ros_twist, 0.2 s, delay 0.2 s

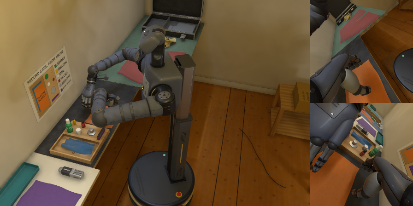R 437 -248 103, 0 1 -100, 52 85 1, 72, tips 15 4 124, 21 90 125, 4 91 125, -13 91 122, -27 93 108. L 306 -167 102, -1 0 -100, 52 85 0, 72, tips 15 -4 124, 21 -90 126, 4 -91 125, -12 -91 122, -28 -91 109. Base. Camera 407 1260 1343, -20 -73 -65, -97 25 1

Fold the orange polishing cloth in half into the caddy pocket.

right_twist: {linear: {x: 0.000, y: 0.000, z: 0.000}, angular: {x: 0.00, y: 0.00, z: 0.00}}
right_gripper: {position: 0.072}
right_thumb: {thumb_x: 0.000, thumb_y: 0.000, thumb_z: 0.000}
right_index: {index_x: 0.000, index_y: 0.000, index_z: 0.000}
right_middle: {middle_x: 0.000, middle_y: 0.000, middle_z: 0.000}
right_ring: {ring_x: 0.000, ring_y: 0.000, ring_z: 0.000}
right_little: {little_x: 0.000, little_y: 0.000, little_z: 0.000}
left_twist: {linear: {x: 0.000, y: 0.000, z: 0.000}, angular: {x: 0.00, y: 0.00, z: 0.00}}
left_gripper: {position: 0.072}
left_thumb: {thumb_x: 0.000, thumb_y: 0.000, thumb_z: 0.000}
left_index: {index_x: 0.000, index_y: 0.000, index_z: 0.000}
left_middle: {middle_x: 0.000, middle_y: 0.000, middle_z: 0.000}
left_ring: {ring_x: 0.000, ring_y: 0.000, ring_z: 0.000}
left_little: {little_x: 0.000, little_y: 0.000, little_z: 0.000}
cmd_vel: {linear: {x: 0.000, y: 0.000}, angular: {z: 0.00}}
